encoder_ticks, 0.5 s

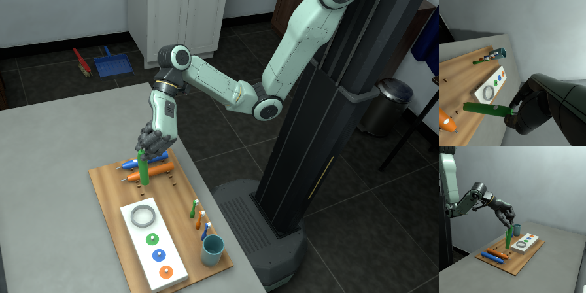R joints 15 6 120 45 -95 -100, 579 23 1044, 63 -1 -77, 2 100 0, 5, tips 20 39 148, 21 71 150, 8 54 76, -14 52 67. Torso joints 749. Camera 814 651 1836, -41 -53 -74, -87 47 15
2218,2118,3414,2563,968,908,5,20,39,148,21,71,150,8,54,76,-14,52,67,749

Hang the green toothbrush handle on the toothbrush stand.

2071,2109,3446,2492,1058,991,0,22,55,143,24,55,144,8,54,76,-14,52,67,749
